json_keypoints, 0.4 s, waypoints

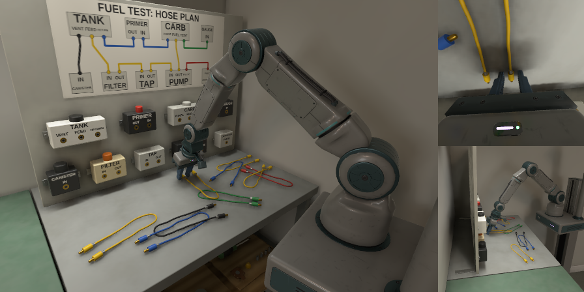R 669 -23 15, 37 -8 -92, 20 98 0, 29. Camera 2 610 509, 57 -73 -37, -78 -63 4
{"arm": {"points": [623.9, -14.1, 125.8, 663.9, -47.4, 14.9, 673.7, 0.6, 14.9]}}

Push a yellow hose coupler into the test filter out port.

{"arm": {"points": [623.9, -14.2, 125.7, 666.8, -33.3, 14.8, 670.8, -13.7, 14.8]}}
